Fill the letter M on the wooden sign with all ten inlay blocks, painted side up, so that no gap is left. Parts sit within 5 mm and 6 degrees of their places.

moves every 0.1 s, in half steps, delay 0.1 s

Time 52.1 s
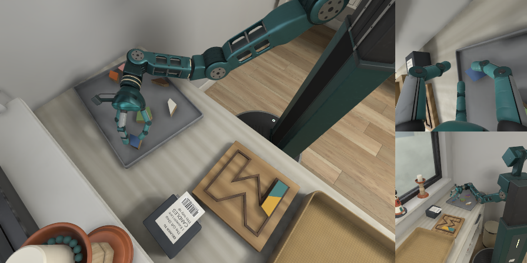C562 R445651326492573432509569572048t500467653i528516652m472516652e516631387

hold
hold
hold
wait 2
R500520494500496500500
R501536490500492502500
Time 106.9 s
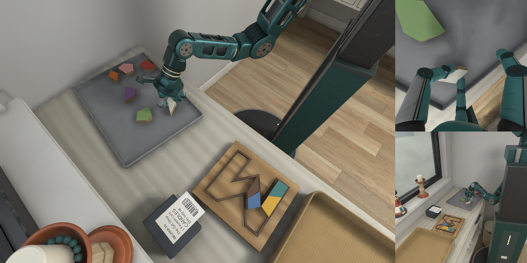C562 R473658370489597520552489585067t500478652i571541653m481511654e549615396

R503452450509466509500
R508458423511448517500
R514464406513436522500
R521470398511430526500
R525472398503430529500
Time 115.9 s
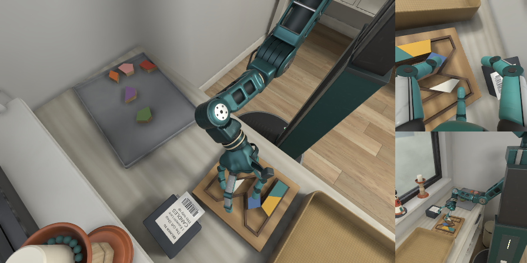C562 R527646279501577436400498496088t500448653i546527653m455526653e553602364

hold
hold
R498510499
R498520499
R500522500
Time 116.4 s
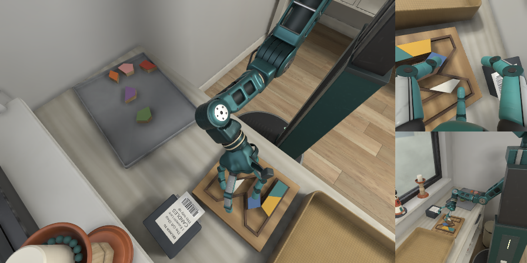C562 R527647279501577436400498496088t500448653i546527653m455526653e554602364

R500520500
R503514499
R504508500
R513504501
R518502504
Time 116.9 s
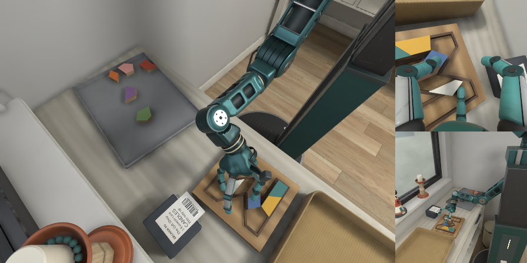C562 R527651279501577436400498496088t500448653i546527653m455526653e554602364

R519500507
R516500508
R516500508
R517500506
R517500506
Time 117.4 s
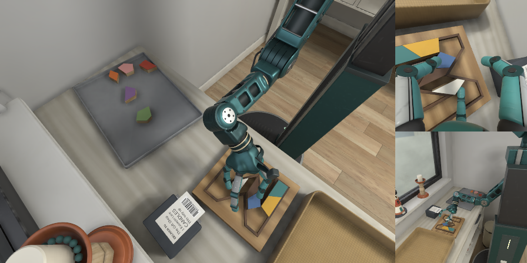C562 R532651280501577436400498496088t500448653i546527653m455526653e557606366

R515500507
R516500508
R517500506
R517500506
R515500505
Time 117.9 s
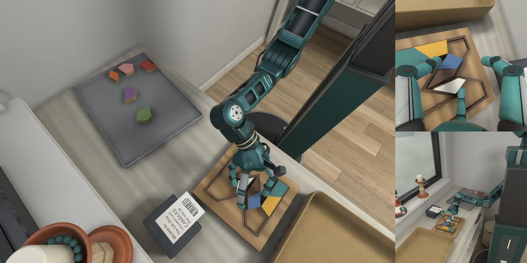C562 R536651282501577436400498496088t500448653i546527653m455526653e561608368

R515500507
R515500507
R511500505
hold
R498500499
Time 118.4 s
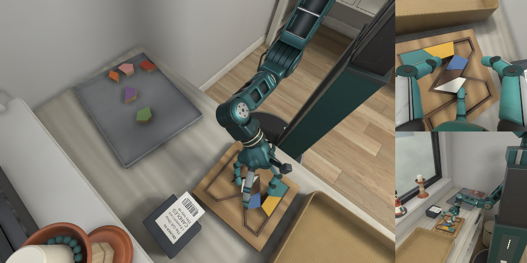C562 R540651283501577436400498496088t500448653i546527653m455526653e563610371

R496500500
hold
hold
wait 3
R497492501497500501500
R497482501
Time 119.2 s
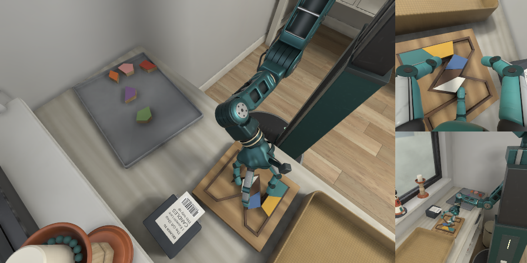C562 R539651283501577436400498496088t500448653i546527653m455526653e563610370

R499470502
R494460504
R468458512499508502500
R437462522498516504500
R409468535497522505500
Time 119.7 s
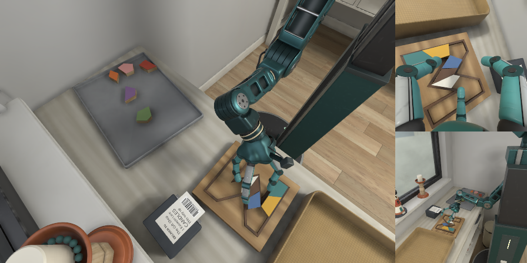C562 R536643284499576435400497498088t500448653i546527653m455526653e562610371

R390474546498526508500
R386478555498528508500
R388480561498530508500
R392482567498530510500
R394484572499530511500
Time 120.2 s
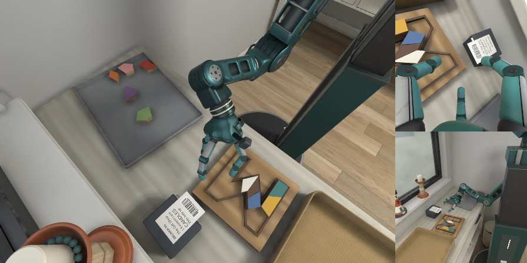C562 R508636297479574436403491522088t500448653i546527653m455526653e554609376

R398484576500528509500
R403484581500528509500
R409486588502530510500
R413488592503530508500
R416488596503528508500
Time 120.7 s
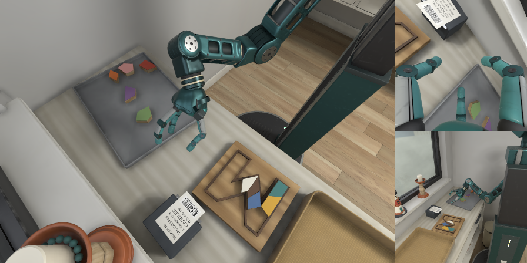C562 R481632318457571445413483546088t500448653i546527653m455526653e548608384

R421488600503528508500
R426488602503528508500
R431486607505530509500
R438488610505528509500
R443488613506528507500
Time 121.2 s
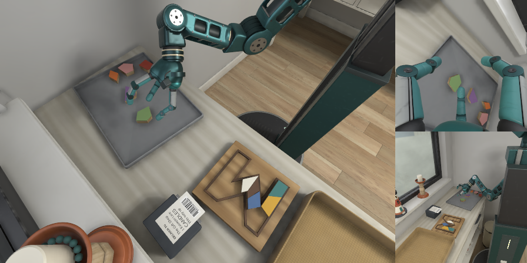C562 R460629345440569460429476566088t500448653i546527653m455526653e543607393

R446490616506528507500
R452490617507528508500
R459490622508528506500
R463488622506528505500
R470490623506528505500
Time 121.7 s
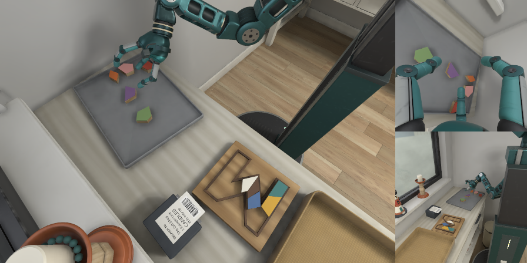C562 R446626377428566480449469580088t500448653i546527653m455526653e540606403

R478492620508528506500
R484492601507522503500
R491494571505516503500
R496498538
R499500513502504501500
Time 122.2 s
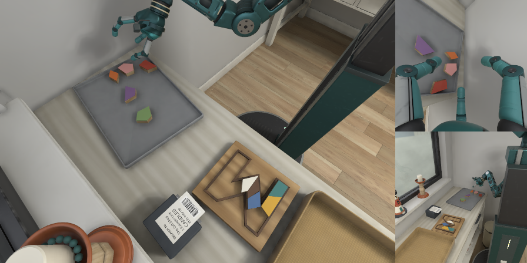C562 R440623405423564500468463587088t500448653i546527653m455526653e539605411

hold
hold
hold
hold
B504500502
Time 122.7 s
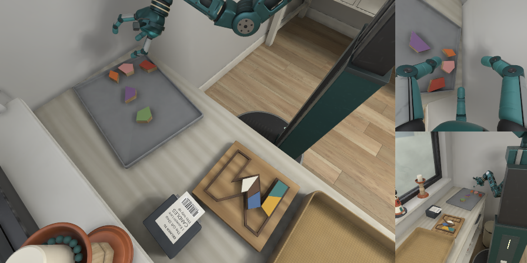C562 R440623407423564501470462587088t500448653i546527653m455526653e540605412

B515500508
B527500515
B530500517
B520500512
hold
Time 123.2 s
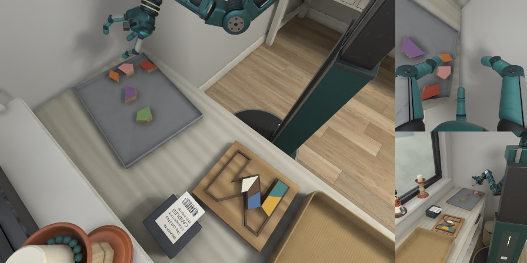C562 R431624406423564499467462586088t500448653i546527653m455526653e532605414

hold
hold
hold
hold
hold
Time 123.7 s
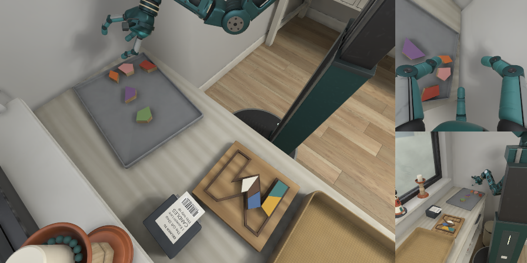C562 R431623405423564498466461586088t500448653i546527653m455526653e530605414

hold
hold
hold
hold
R497504501
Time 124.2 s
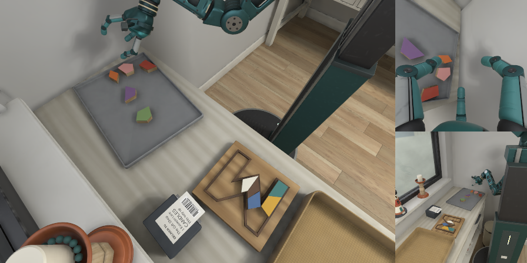C562 R431623405423564498466462586088t500448653i546527653m455526653e530605415

R497512501e500510500
R500526500e500526500
R503540499e500540500
R502550501e503546499
R499554502e503546499
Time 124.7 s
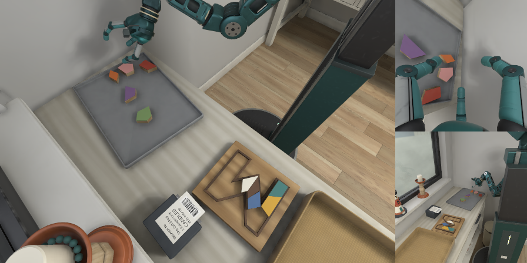C562 R431630405423564498466462586088t500448653i546527653m455526653e530609414

R499550502e502544501
R500542500e500542500
R501538498e498542499
R501538498e498542499
R500532500e497540501
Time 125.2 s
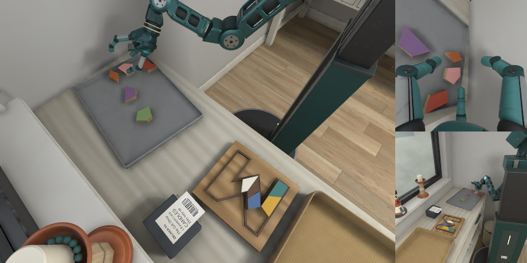C562 R431642406423564498466462586088t500448653i546527653m455526653e530621414

R499518502e496528500
hold
R500500500
hold
hold
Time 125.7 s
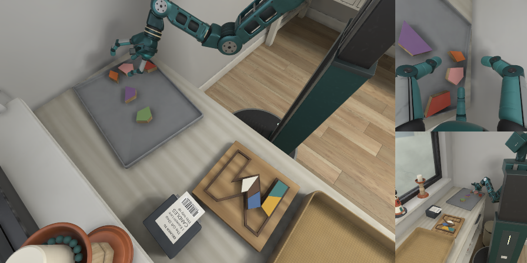C562 R431646406423564498466462586088t500448653i546527653m455526653e530627415

R497500501500502500500t500501500
R486498509501512498500t500505500i496498500m504498500
R472496519500524496500
R457500532498540495500t500505500i496498500m504498500
R449508537500548496500t500504500i496498500m504498500
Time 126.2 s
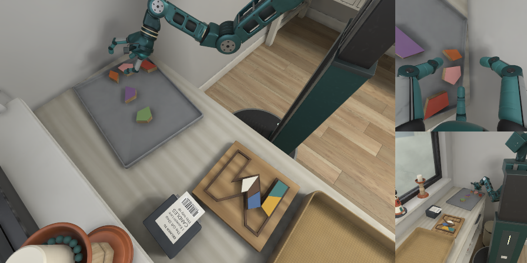C562 R427645409425565508476462590081t500452653i543525653m458524653e528625414

R463518528500536496500t500502500
R481524515501520498500t500506499i492496499m508496499
R495518506t500501500i499499500m501499500
Ri499500500
hold
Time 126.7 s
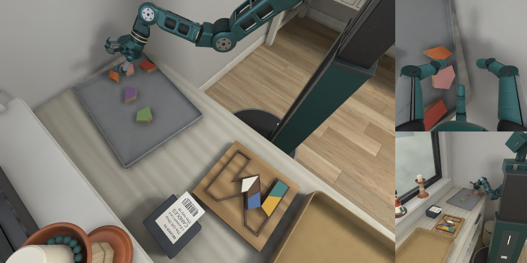C562 R420649414430567524496463593070t500457652i538522653m463521652e523622412

hold
Rt500499500
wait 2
R508508502499502502500
R514518503499504502500
R514524503498504499500
R508524502
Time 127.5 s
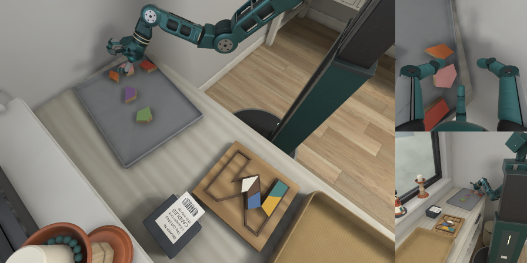C562 R421651415430567525498463593073t500455653i538522653m461522653e525624412

R501530503500502500500
R495530502
R495522502
R497514501
hold
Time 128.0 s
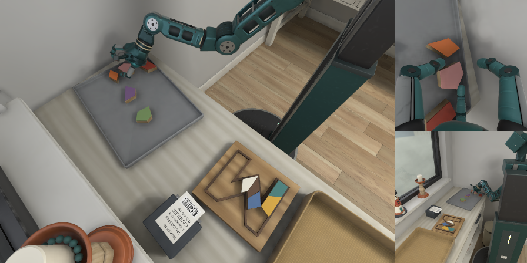C562 R422658415430567526499463593073t500455653i538522653m461522653e527625412

R500502500
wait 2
Rt500506500i502501500m504498500
hold
Rt500506500m504498500
Rt500504500m504498500
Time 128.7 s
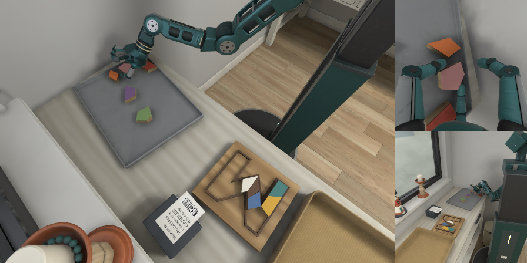C562 R422659415430567526499463593069t500459653i539523653m463521653e527625412

Rm504498500
Rm504498500
Rt500502500m504498500
Rm505497500
Rt500504499m505497499
Rm506497499
Rt500505498
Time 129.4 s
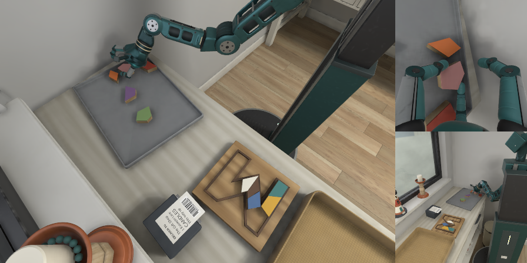C562 R422659415430567526499463593064t500462653i540523653m467519653e527625412

Rt500505498
hold
R501492498
R501482498
R500468500
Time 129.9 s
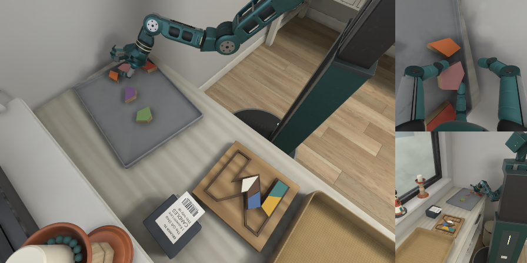C562 R422659415430567526499463593064t500463652i540523653m467519653e527625412

R499458497500498500500
R500452473500494500500
R503452441500488500500
R506458409500482500500
R510464388500476500500
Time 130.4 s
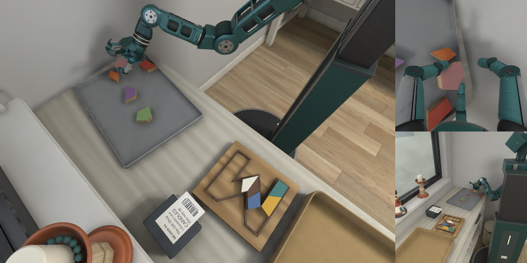C562 R422648409429567522495463593064t500463652i540523653m467519653e525623410

R517472376500474500500
R522478374500472500500
R529482378500472500500
R533484380498472499500
R539486381498472499500
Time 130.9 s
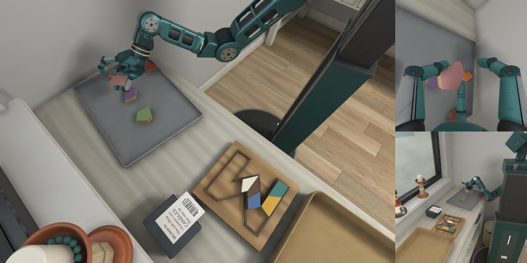C562 R427641377426567506473463589064t500463652i540523653m467519653e524622399

R543486381500472500500
R549488383500472500500
R555490384500472500500
R559492389498472499500
R563492391498472499500
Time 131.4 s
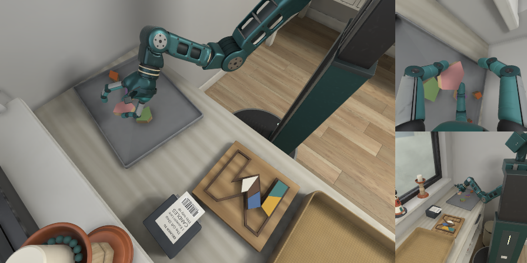C562 R439637345427567487452463579064t500463652i540523653m467519653e527622388

R568492393500472500500
R574492396500472500500
R578494401498472499500
R583496403498472499500
R588496408500470500500
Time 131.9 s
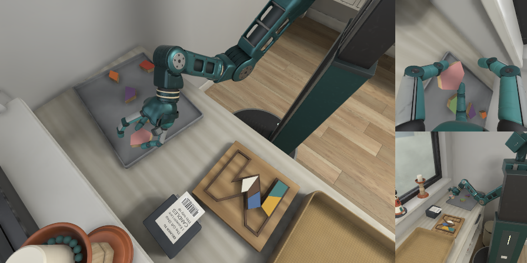C562 R458635316433567468433464565064t500463652i540523653m467519653e533622378

R590496412500470500500
R593496415498472499500
R598498420498472499500
R602498424500472500500
R606500429500470500500
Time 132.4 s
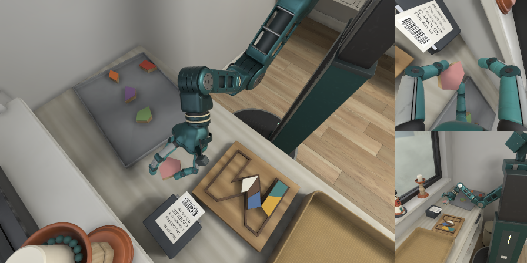C562 R482635293443567452419464546064t500463652i540523653m467519653e541623369

R608502434498470499500
R610502440498470499500
R613502446500472500500
R618506450500472500500
R619510456500470500500
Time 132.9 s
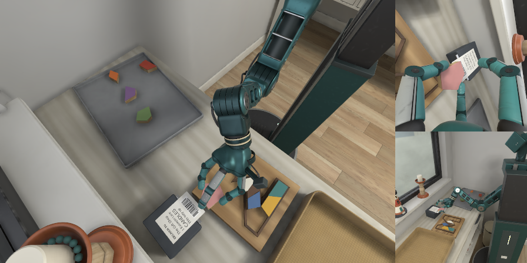C562 R512635275458566438410464523064t500463652i540523653m467519653e551624362

R615514460498472499500
R592518471499478497500
R565520482501484498500
R533514492
R510506498500496500500
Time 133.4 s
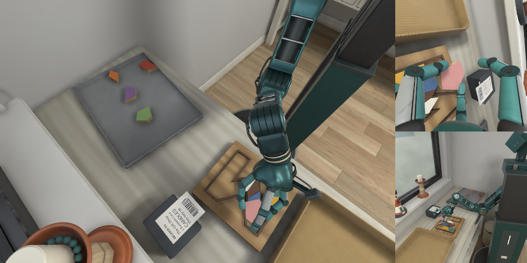C562 R538639266472567431407464503064t500463652i540523653m467519653e560626360

hold
hold
hold
hold
B496500498
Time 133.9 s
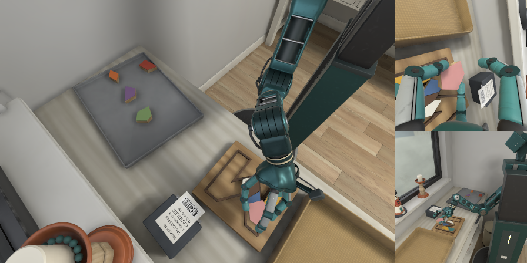C562 R540640265473567430407464501064t500463652i540523653m467519653e561626360

B485500492
B473500485
B471501481
B480500485
hold
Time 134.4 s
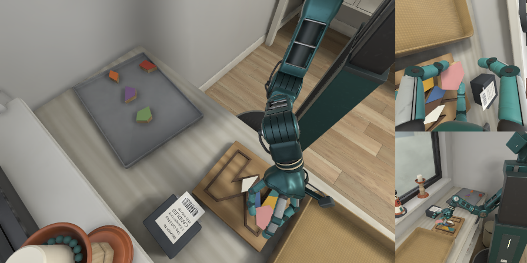C562 R544640262471567432407464505064t500463652i540523653m467519653e567626356

hold
hold
hold
hold
hold
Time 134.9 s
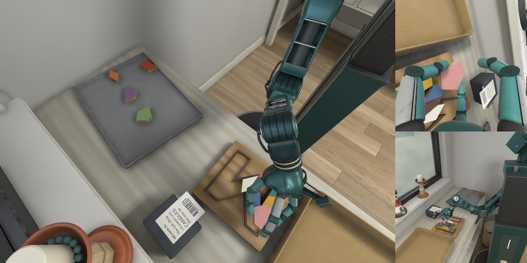C562 R543640263470567432407464505064t500463652i540523653m467519653e568626356

hold
hold
R498514499502502501500
R502530496
R502536496502502501500
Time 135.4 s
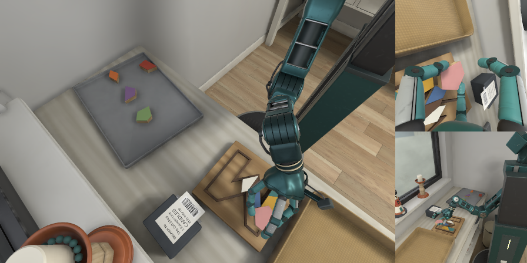C562 R543642262470567432407464506064t500463652i540523653m467519653e569626356

R500532500
R499518502
R499506502
hold
hold
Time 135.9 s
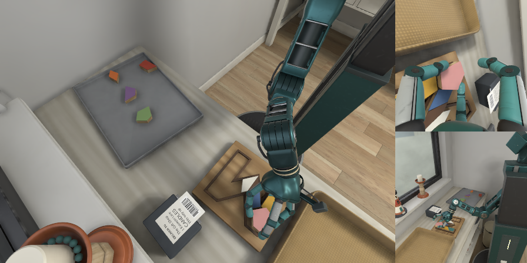C562 R543647262469567433407464506064t500463652i540523653m467519653e570627357

hold
R500500500
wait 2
R499500502
R496502505500498500500
R490504507
